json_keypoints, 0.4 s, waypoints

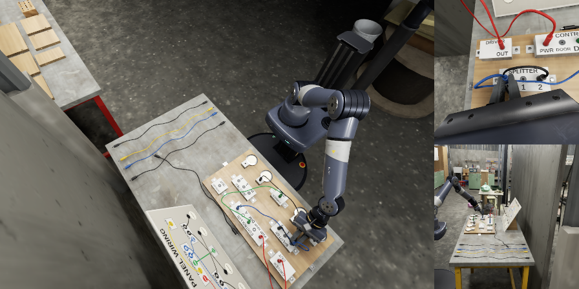R 512 440 67, 57 13 -81, 24 -97 2, 11. Base. Camera 841 326 1008, -32 -39 -87, -80 60 3
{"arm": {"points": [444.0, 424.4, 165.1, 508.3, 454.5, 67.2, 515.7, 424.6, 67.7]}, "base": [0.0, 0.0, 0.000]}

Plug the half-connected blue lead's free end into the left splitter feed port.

{"arm": {"points": [446.4, 425.3, 147.1, 511.0, 449.4, 48.4, 516.0, 430.1, 48.9]}, "base": [-0.1, -0.5, 0.000]}
